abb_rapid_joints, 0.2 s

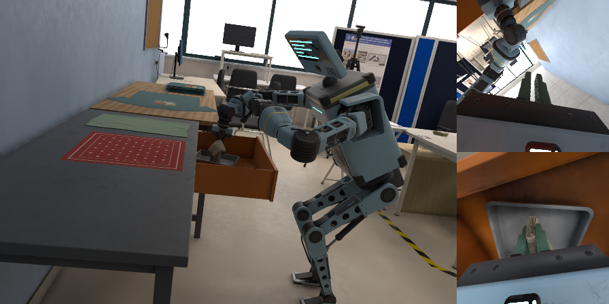R joints 117 37 -99 81 83 -72 135, 614 -242 73, 8 1 -100, -100 0 -8, 13. L joints 102 40 -65 115 -98 16 -51, 536 -19 382, 33 -94 -1, 64 22 74, 9. Torso joints 294. Base. Camera 711 1733 618, -8 -96 -27, -99 4 13
T_ROB_R: MoveAbsJ [116.7,37.2,-98.7,80.6,82.9,-72.4,135.4], vmax, fine, tool0;
T_ROB_R: g_MoveTo 12.8;
T_ROB_L: MoveAbsJ [101.8,40.3,-65.3,115.5,-97.8,16.2,-51.1], vmax, fine, tool0;
T_ROB_L: g_MoveTo 9.3;
Set_torso [294.0];
Set_base [0.0,0.0,0.0];

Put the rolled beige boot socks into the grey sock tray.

T_ROB_R: MoveAbsJ [114.2,34.5,-98.6,74.6,82.3,-69.9,132.6], vmax, fine, tool0;
T_ROB_R: g_MoveTo 8.0;
T_ROB_L: MoveAbsJ [99.0,39.4,-62.0,115.4,-97.2,18.3,-27.2], vmax, fine, tool0;
T_ROB_L: g_MoveTo 9.6;
Set_torso [295.0];
Set_base [0.1,-0.1,0.0];
